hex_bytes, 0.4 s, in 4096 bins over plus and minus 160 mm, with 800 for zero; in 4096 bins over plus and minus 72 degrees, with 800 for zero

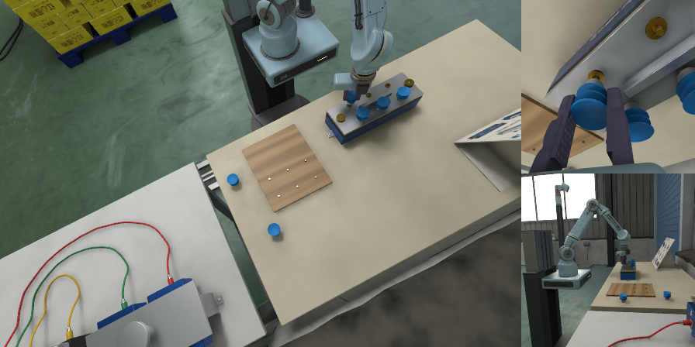R 205 718 544, -1 100 -1, 100 0 -8, 28. Base. Camera 837, -14 92 37, 99 15 0

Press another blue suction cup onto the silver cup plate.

80A82B83A800800802B36800800800
